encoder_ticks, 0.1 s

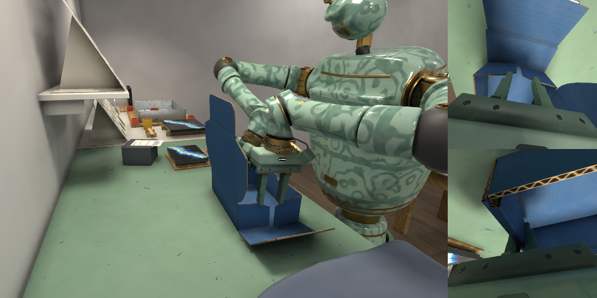R joints 113 27 -122 130 77 -88 144, 453 -113 40, 48 -3 -88, 8 100 1, 10. L joints 97 38 -89 117 115 -107 19, 457 128 82, 8 -1 -100, 99 -7 8, 41. Torso joints 241. Base. Camera 781 643 391, -35 -89 -30, -93 36 2
3332,2355,659,3528,2920,1045,3688,10,3151,2476,1030,3379,3353,836,2264,41,241,0,0,2048

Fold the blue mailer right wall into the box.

3329,2347,659,3519,2924,1045,3686,7,3141,2476,1028,3374,3345,841,2258,42,241,0,0,2048
